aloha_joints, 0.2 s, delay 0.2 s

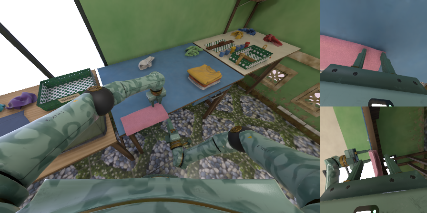R joints 51 14 -128 80 -18 -108 78, 434 -51 775, 97 25 -2, -2 0 -100, 62. L joints 74 -3 -92 40 98 -85 -79, 566 25 803, 4 3 -100, 49 -87 0, 42. Torso joints 344. Base. Head 0 54. Camera 137 0 1370, 58 0 -81, 0 -100 0
[1.294, -0.056, -1.607, 0.695, 1.707, -1.492, -1.387, 0.38, 0.893, 0.253, -2.234, 1.404, -0.306, -1.891, 1.356, 0.57, 0.344, 0.000, 0.000, 0.000, 0.001, 0.949]

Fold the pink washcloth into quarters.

[1.294, -0.053, -1.609, 0.702, 1.702, -1.489, -1.384, 0.41, 0.893, 0.252, -2.234, 1.405, -0.306, -1.891, 1.356, 0.57, 0.344, 0.000, 0.000, 0.000, 0.000, 0.949]
